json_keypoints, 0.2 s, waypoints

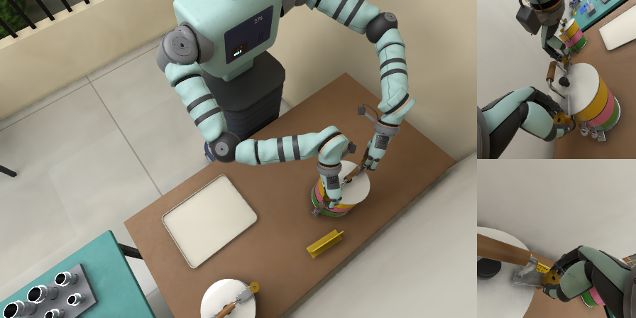R 607 -102 205, 0 -1 -100, 87 -50 0, 19, tips 12 23 104, 18 55 105, 3 54 105. L 596 81 207, 1 0 -100, -62 79 -1, 19, tips 14 -24 105, 18 -55 106, 3 -55 105. Base. Camera 661 -436 1020, -37 22 -90, 61 79 -6
{"right": {"points": [607.3, -101.1, 325.2, 590.4, -92.1, 205.1, 624.1, -111.5, 205.2], "thumb": [12.3, 22.8, 104.2], "index": [17.7, 55.0, 105.4], "middle": [3.2, 53.5, 105.3]}, "left": {"points": [594.7, 81.3, 327.2, 583.6, 96.3, 207.1, 607.5, 66.0, 207.3], "thumb": [14.1, -23.8, 104.5], "index": [17.9, -54.8, 105.7], "middle": [2.9, -55.4, 104.8]}, "base": [0.0, 0.0, 0.000]}

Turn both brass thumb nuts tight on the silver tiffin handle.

{"right": {"points": [607.0, -100.7, 325.5, 588.5, -90.7, 205.4, 625.6, -112.0, 205.5], "thumb": [12.2, 20.5, 104.6], "index": [18.0, 57.4, 105.5], "middle": [3.7, 56.0, 105.4]}, "left": {"points": [595.1, 80.9, 327.5, 582.6, 97.4, 207.4, 608.9, 64.1, 207.6], "thumb": [14.0, -21.6, 104.5], "index": [18.1, -57.4, 105.6], "middle": [2.7, -57.7, 104.9]}, "base": [0.3, 0.0, 0.000]}
